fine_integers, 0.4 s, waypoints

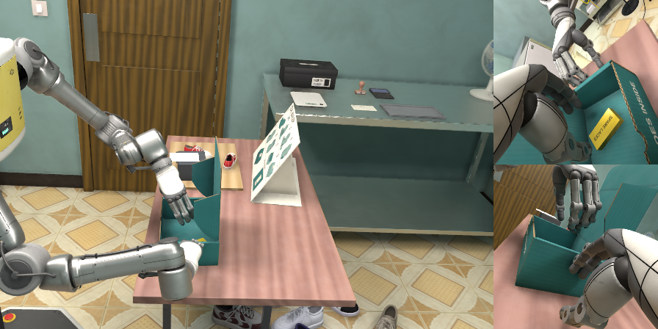R 621 -166 48, -3 56 -83, 30 80 53, 49, tips 13 18 134, 25 83 135, 6 84 135, -12 85 132. L 602 -29 125, 35 13 -93, -36 93 -1, 51, tips 13 -17 134, 25 -84 136, 7 -85 136, -11 -85 131. Base. Camera 665 -1244 922, 9 89 -45, 99 -6 8
62093,-16641,4789,-4192,-28630,-8714,4915,1328,1822,13389,2494,8333,13544,616,8381,13513,-1153,8453,13154,60185,-2920,12550,-5123,27126,907,5134,1308,-1701,13396,2492,-8444,13568,685,-8467,13573,-1130,-8535,13140,0,0,0

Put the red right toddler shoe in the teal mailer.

62077,-16552,4832,-4196,-28645,-8691,4937,1295,1805,13367,2499,8351,13546,616,8377,13517,-1156,8467,13150,54426,10925,14358,-9321,26168,1770,6132,1252,-1172,13392,2490,-9001,13566,682,-8971,13568,-1126,-9046,13138,1,3,2
